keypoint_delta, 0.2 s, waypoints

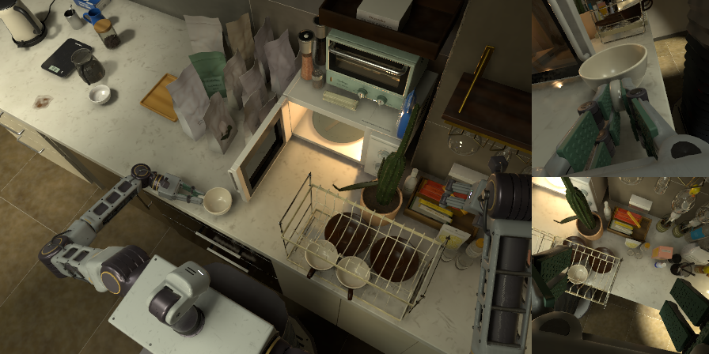R 336 848 361, 10 94 33, 89 7 -45, 112. L -423 1414 696, 90 31 -29, -31 0 -95, 13. Camera 1460, -10 87 47, 99 12 0

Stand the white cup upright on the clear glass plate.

R500500499499499500499499499 L507490465509498523500498501
